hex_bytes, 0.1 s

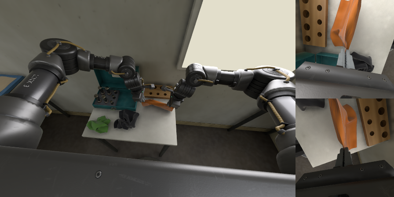R 138 590 370, -19 96 19, 19 -15 97, 2. L -31 591 404, 21 97 11, -19 15 -97, 3. Base. Head 5 55. Camera 739, 0 82 57, 100 0 0

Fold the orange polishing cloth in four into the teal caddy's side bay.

7EA79784A80D7EB80DFB07F986284D7F07E0804FA8800800800800800
